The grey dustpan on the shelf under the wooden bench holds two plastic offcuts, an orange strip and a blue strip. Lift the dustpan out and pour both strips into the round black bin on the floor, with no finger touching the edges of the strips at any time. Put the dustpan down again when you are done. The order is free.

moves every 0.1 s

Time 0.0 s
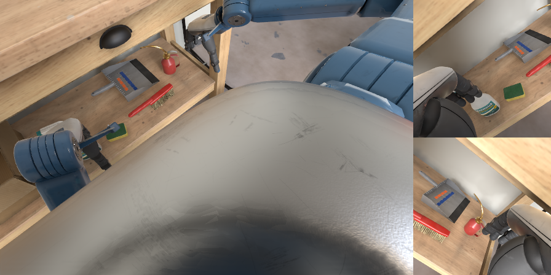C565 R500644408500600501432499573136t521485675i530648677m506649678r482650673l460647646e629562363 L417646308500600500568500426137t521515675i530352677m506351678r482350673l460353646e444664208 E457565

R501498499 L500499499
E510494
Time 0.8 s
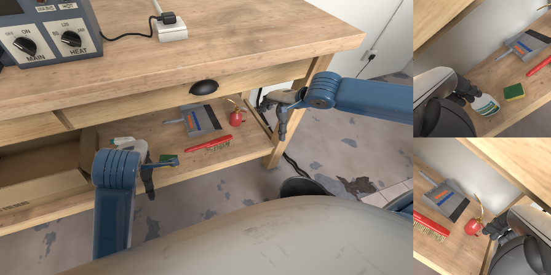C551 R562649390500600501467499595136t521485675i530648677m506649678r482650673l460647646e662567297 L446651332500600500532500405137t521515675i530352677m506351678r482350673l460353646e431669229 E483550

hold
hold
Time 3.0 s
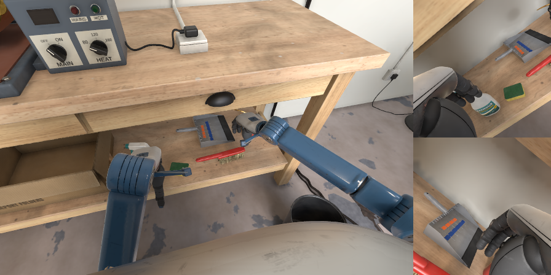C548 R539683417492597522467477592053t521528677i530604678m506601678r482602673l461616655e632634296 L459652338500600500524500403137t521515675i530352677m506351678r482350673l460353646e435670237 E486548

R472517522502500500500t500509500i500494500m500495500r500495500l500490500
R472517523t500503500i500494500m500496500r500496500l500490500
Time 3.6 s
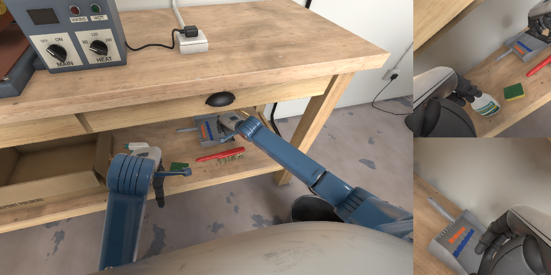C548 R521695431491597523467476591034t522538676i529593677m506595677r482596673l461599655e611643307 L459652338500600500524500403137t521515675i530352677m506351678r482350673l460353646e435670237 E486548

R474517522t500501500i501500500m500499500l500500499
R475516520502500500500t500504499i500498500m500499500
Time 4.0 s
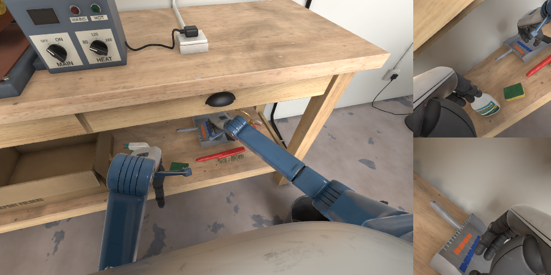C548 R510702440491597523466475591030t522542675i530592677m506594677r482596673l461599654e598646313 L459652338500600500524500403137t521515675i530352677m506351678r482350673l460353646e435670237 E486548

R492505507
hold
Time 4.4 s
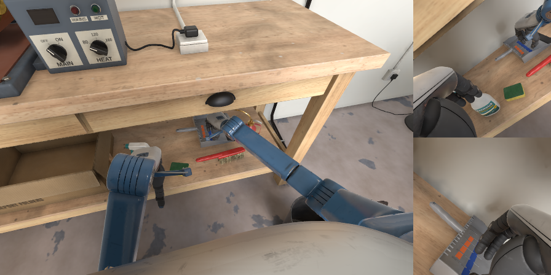C548 R508704442491597524467475591036t521537677i530595678m505596677r482596673l461598655e595646314 L459652338500600500524500403137t521515675i530352677m506351678r482350673l460353646e435670237 E486548

hold
hold
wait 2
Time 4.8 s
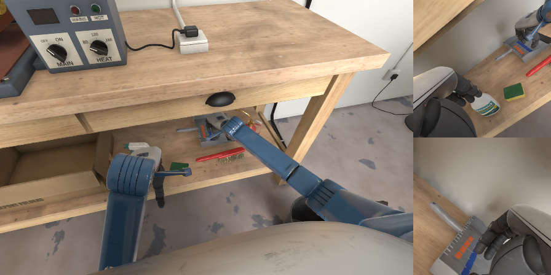C548 R508704442491597524467474591036t521537677i530595678m505596677r482596673l461598655e595646314 L459652338500600500524500403137t521515675i530352677m506351678r482350673l460353646e435670237 E486548

R500498499
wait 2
R500498500
R500503501
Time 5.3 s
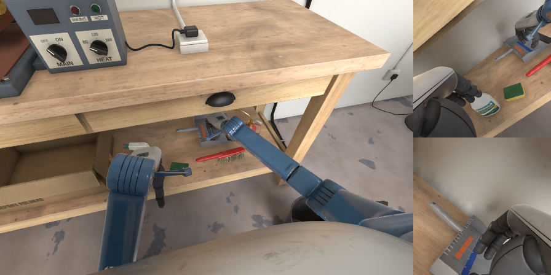C548 R509703442491597524467474591036t521537677i530595678m505596677r482596673l461598655e595646314 L459652338500600500524500403137t521515675i530352677m506351678r482350673l460353646e435670237 E486548

R500511502
R499520502
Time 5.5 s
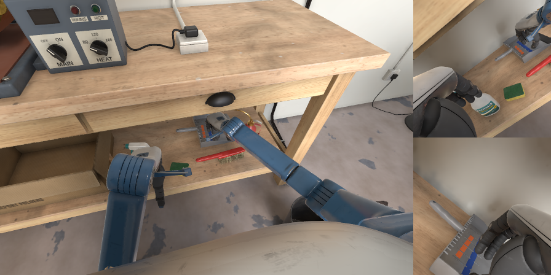C548 R509706442491597524467475591036t521538677i530595678m505596677r482596673l461598655e594647314 L459652338500600500524500403137t521515675i530352677m506351678r482350673l460353646e435670237 E486548

R499525501
R499527500t500504500i500498500m500497500r500496500l500497500
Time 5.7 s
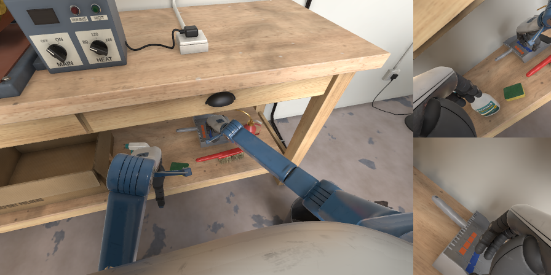C548 R508711443491597524467475591036t521538677i530595678m505596677r482596673l461598655e592647314 L459652338500600500524500403137t521515675i530352677m506351678r482350673l460353646e435670237 E486548

R500526500501501500500t500506500i500496500m500496500r500495500l500495500
R500521500m500496500r500495500
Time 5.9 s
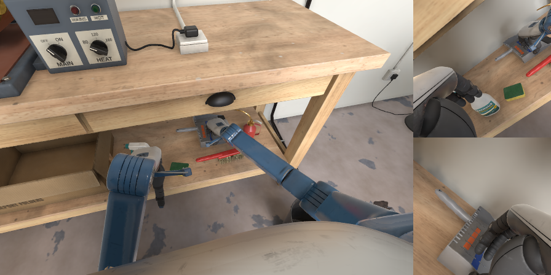C548 R508717443491597524467475591031t521541677i530593678m505593677r482593673l461596655e590649313 L459652338500600500524500403137t521515675i530352677m506351678r482350673l460353646e435670237 E486548

R500516499t500505500i500496500m500496500r500495500l500496500
R500509499i500496500m500496500r500497500l500497500
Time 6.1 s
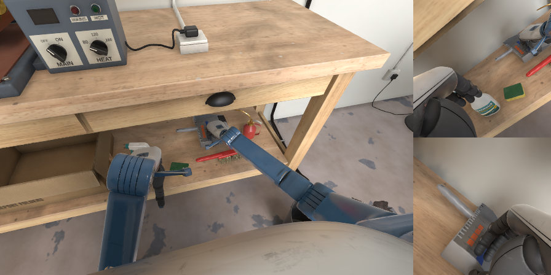C548 R508721443491597524467474591026t522544677i530591678m505591677r482590673l461593655e588649313 L459652338500600500524500403137t521515675i530352677m506351678r482350673l460353646e435670237 E486548

R500504499t500502499i500499500m501500500
Rt501511497i500496499m500498499r500497500l500496500
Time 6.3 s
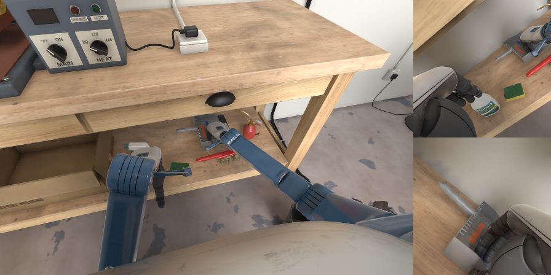C548 R508722443491597524467474591022t522545677i530588678m506589677r482588673l461591655e588650312 L459652338500600500524500403137t521515675i530352677m506351678r482350673l460353646e435670237 E486548

Rt501518495i500493498m500497499
Rt502524492i499489496m500494498
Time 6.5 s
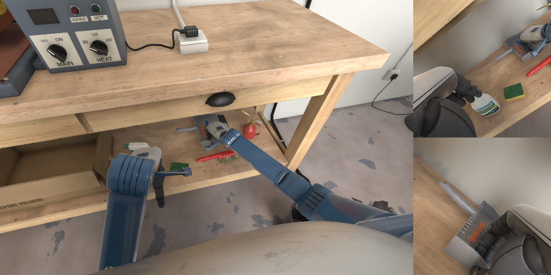C548 R509723443491597524467474591012t522553674i530585677m506588677r482586673l461589655e588650312 L459652338500600500524500403137t521515675i530352677m506351678r482350673l460353646e435670237 E486548

Rt503527488i499486495m500493497
Rt502521490i499488495m500494497
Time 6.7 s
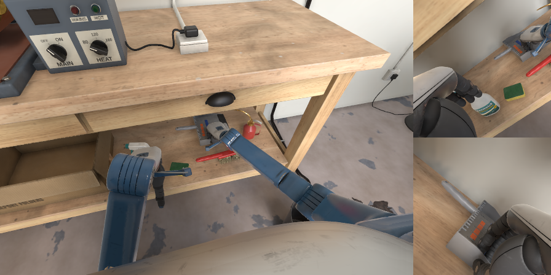C548 R509723443491597524467474591000t523563671i529583676m506584675r482585673l461588655e587650312 L459652338500600500524500403137t521515675i530352677m506351678r482350673l460353646e435670237 E486548

Ri500485495m500495499r500498500l500498500
R499497499501500501500t502518492i500484494
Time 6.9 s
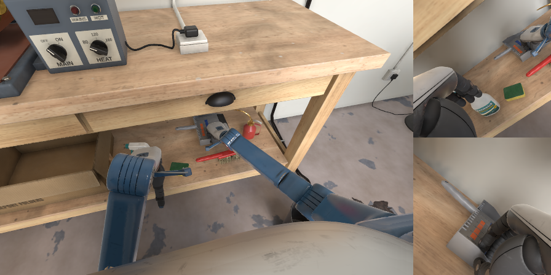C548 R509723443491597524468474591000t523564671i529583676m506582675r482585673l461588655e587650312 L459652338500600500524500403137t521515675i530352677m506351678r482350673l460353646e435670237 E486548

R500495498504500501500i499483494m501495499r500498500
R500493497507499502500t502520492i499482494r500498500l500498500
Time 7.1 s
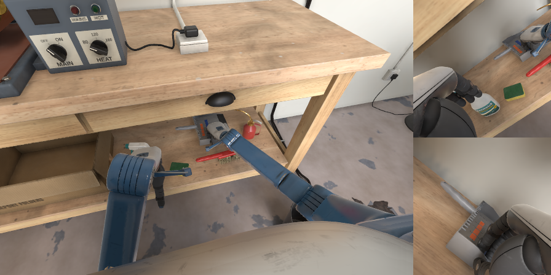C548 R509722443491596526468472591000t523564671i530583676m506582675r482583673l461586655e588651311 L459652338500600500524500403137t521515675i530352677m506351678r482350673l460353646e435670237 E486548

R500491497509499503500m500494498r500498500
R501486498511500504500i499481493r500498500l500498500
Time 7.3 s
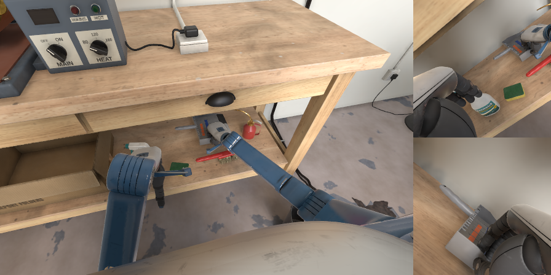C548 R509720443488594532468466588000t523565671i530583677m506582676r482582673l460585655e588653307 L459652338500600500524500403137t521515675i530352677m506351678r482350673l460353646e435670237 E486548

R500478498512500504500t501521490i499480492m500492497r500498500l501498500
R500469497510500503500i499479492r500497500l501498500e504507484
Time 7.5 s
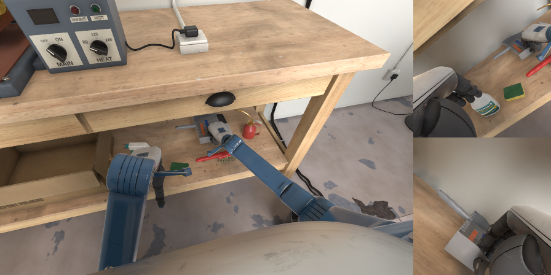C548 R508716442486591540469457585000t523565672i529583677m505582676r482582673l461584655e588656302 L459652338500600500524500403137t521515675i530352677m506351678r482350673l460353646e435670237 E486548

R500463497t502521491r500494498
R498463495502500500500
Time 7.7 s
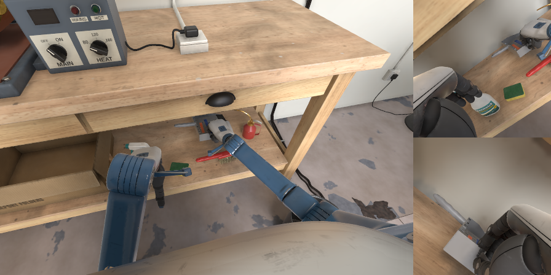C548 R508709442485589544470454583000t523565672i530583677m506582677r482582674l461583655e591656300 L459652338500600500524500403137t521515675i530352677m506351678r482350673l460353646e435670237 E486548

R495467491501500498500t501521491m501490496r501493497
R493474486502500497500
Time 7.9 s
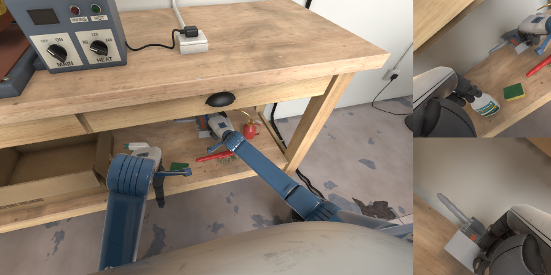C548 R508704441485589544470454583000t524565672i530584678m506581677r482580673l461583655e593655300 L459652338500600500524500403137t521515675i530352677m506351678r482350673l460353646e435670237 E486548

R493478486502500497500
R495485490501500498500i499477491r500497499
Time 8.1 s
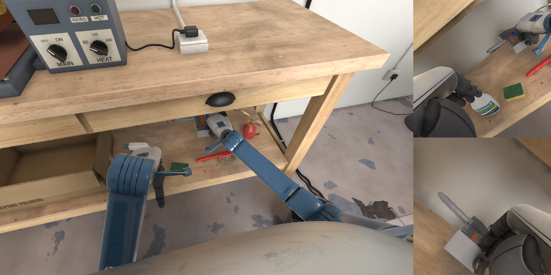C548 R506698437488589545469454583000t524564672i530584678m506581677r482579672l461583655e593656298 L459652338500600500524499403137t521515675i530352677m506351678r482350673l460353646e435670237 E486548

R497492495
hold
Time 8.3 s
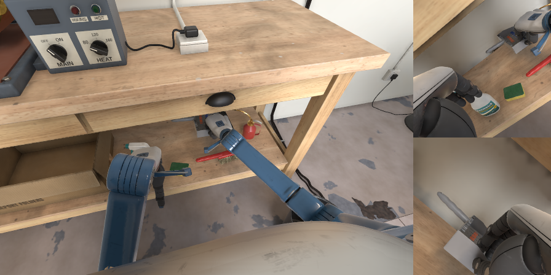C548 R506696436489589545468454583000t524564672i531583678m506581677r482579673l461583655e593656298 L459652338500600500524500403137t521515675i530352677m506351678r482350673l460353646e435670237 E486548

hold
hold
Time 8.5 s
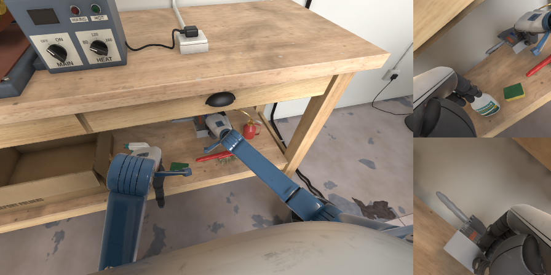C548 R506697436488589544468454583000t524564672i531583678m506581677r482579673l461583655e593656298 L459652338500600500524500403137t521515675i530352677m506351678r482350673l460353646e435670237 E486548

R500498500502500500500
hold
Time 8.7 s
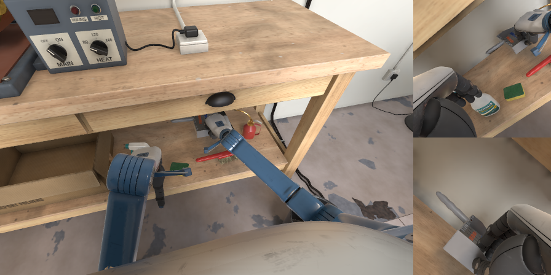C548 R506697436489589545468454583000t524564672i531583678m506581677r482579673l461583655e593656298 L459652338500600500524500403137t521515675i530352677m506351678r482350673l460353646e435670237 E486548

R502498497502499500500
R509498489504496500500t499521491m500491495
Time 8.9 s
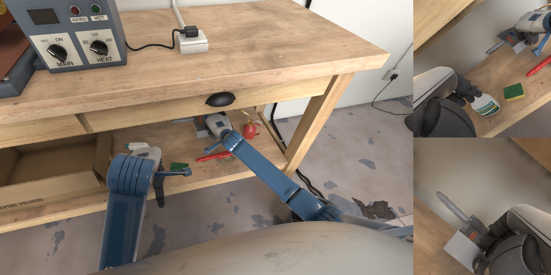C548 R506696436488588545467453582000t524564672i531583678m506581677r482579673l461583655e594656298 L459652338500600500524500403137t521515675i530352677m506351678r482350673l460353646e435670237 E486548

R518499480507493501500
R527500471508490501500
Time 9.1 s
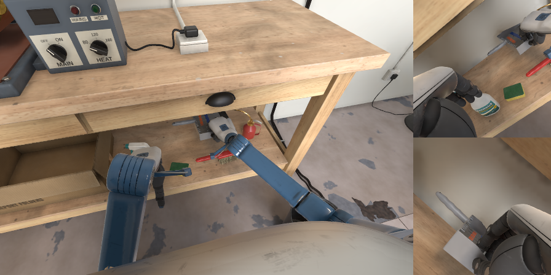C548 R511697431485586549462449578000t524564672i531583678m506581677r482580673l461583655e600656294 L459652338500600500524500403137t521515675i530352677m506351678r482350673l460353646e435670237 E486548

R532500466508487501500
R534500465506485501500
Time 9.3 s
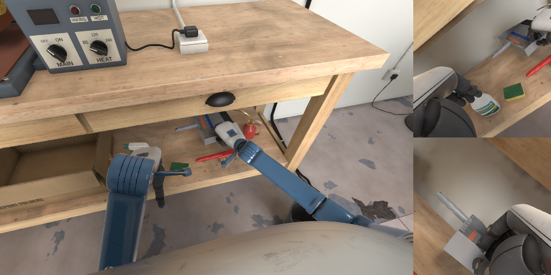C548 R517697424480583552455446571000t524564672i531583678m506581677r482580673l461583655e611652288 L459652338500600500524500403137t521515675i530352677m506351678r482350673l460353646e435670237 E486548

R535499466503484502500
R536498467501484501500
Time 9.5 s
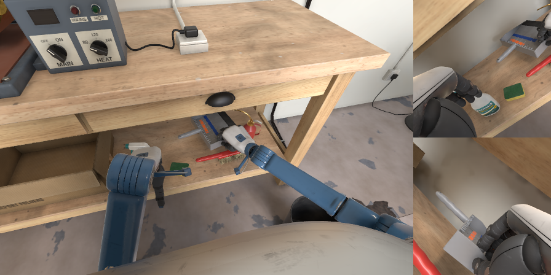C548 R524697417474582551448444564000t524564672i531583678m506581677r482580673l461583655e625645286 L459652338500600500524500403137t521515675i530352677m506351678r482350673l460353646e435670237 E486548

R536498468500485501500
R536498467500484501500
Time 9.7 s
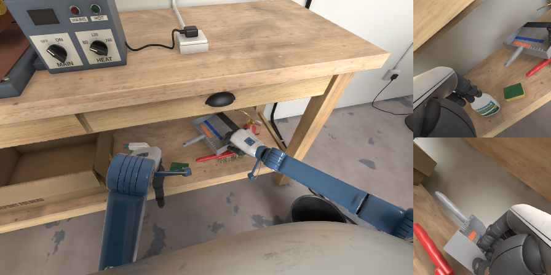C548 R531696410469582548441444558000t524564672i531583678m506581677r482580673l461583655e637635286 L459652338500600500524500403137t521515675i530352677m506351678r482350673l460353646e435670237 E486548

R538498466500483501500
R540498464499483501500t498520491i497477490m500490494r501497499
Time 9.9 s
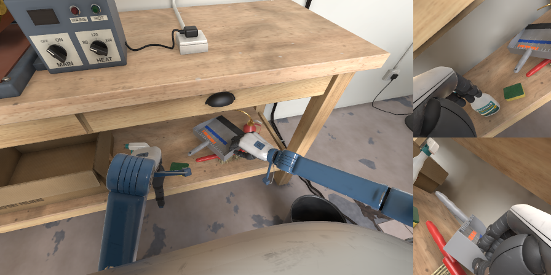C548 R538696402464582544434444550000t524564672i531583678m506581677r482580673l461583655e647623287 L459652338500600500524500403137t521515675i530352677m506351678r482350673l460353646e435670237 E486548

R540498462499484501500
R540498460499486501500
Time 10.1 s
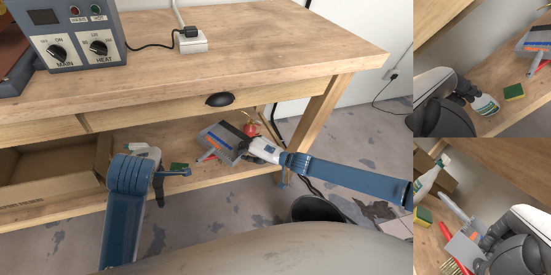C548 R546696394459582540429444543000t523564672i528583678m505580676r482579673l461583655e655611288 L459652338500600500524500403137t521515675i530352677m506351678r482350673l460353646e434670237 E486548

R539499459499487501500
R538500459499488500500
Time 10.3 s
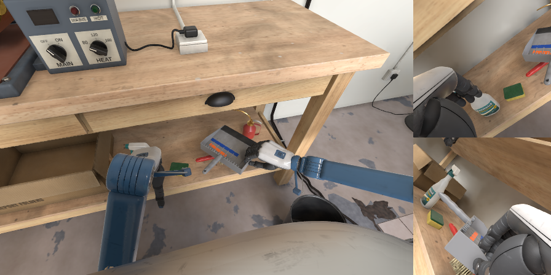C548 R554696385456582536426444536000t523564672i528583678m505580676r482579673l461583655e660602286 L459652338500600500524500403137t521515675i530352677m506351678r482350673l460353646e434670237 E486548

R537500458499490500500
R535500457499492501500
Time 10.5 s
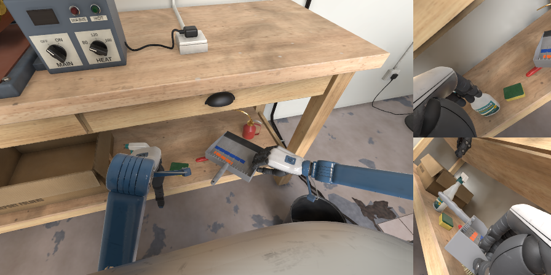C548 R561696376454583532423445532000t523564672i528583678m505580676r482579673l461583655e664594284 L459652338500600500524500403137t521515675i530352677m506351678r482350673l460353646e434670237 E486548

R534500456500494501500
R533501455500495501500
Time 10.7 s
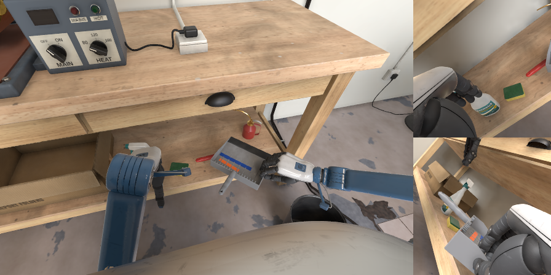C548 R568697367453582531422444529000t523564672i528583678m505580676r482579673l461583655e667588281 L459652338500600500524500403137t521515675i530352677m506351678r482350673l460353646e434670237 E486548

R532501454499496501500
R531501455499497501500
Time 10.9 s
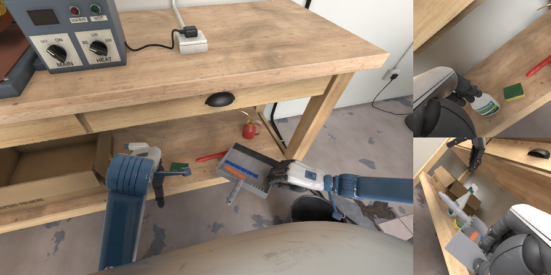C548 R575697357451582529422444527000t523564672i528583678m505580676r483579673l461583655e670581280 L458652338500600500524500403137t521515675i530352677m506351678r482350673l460353646e434670237 E486548

R531501454
R532501454499498501500t499519491r500499500
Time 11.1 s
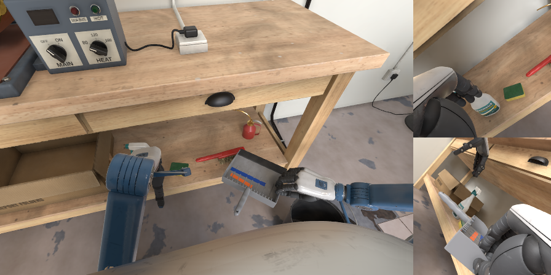C548 R581698347451582529421444527000t523564672i528583678m505580676r483579673l461583655e671574279 L458652338500600500524500403137t521515675i530352677m506351678r482350673l460353646e434670237 E486548

R532501454
R531501454499498501500
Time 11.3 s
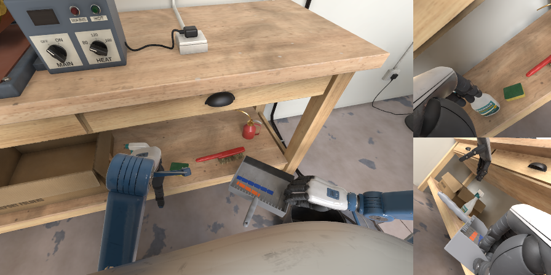C548 R588698338451582527421444526000t523564672i528583677m505580676r482579673l461583655e672567280 L458652338500600500524500403137t521515675i530352677m506351678r482350673l460353646e434670237 E486548

R530501454499498501500
R530500454
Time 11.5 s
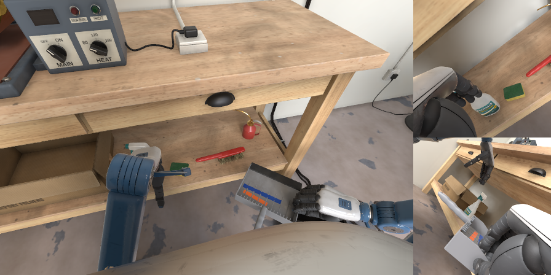C548 R594698328450582527421444525000t522564672i528583677m505580676r482580673l461583655e672562282 L458652338500600500524500403137t521515675i530352677m506351678r482350673l460353646e434670237 E486548

R531500453498499501500
R531501453
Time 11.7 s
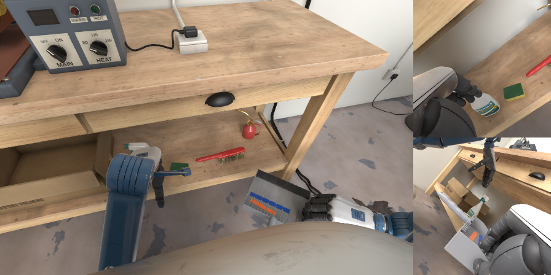C548 R601698318450583525421444526000t522564672i528583677m505580676r482579673l461583655e672559283 L458652338500600500524500403137t521515675i530352677m506351678r482350673l460353646e434670237 E486548

R530501453498500501500
R529501455498500502500t498519492m501489494r500499500
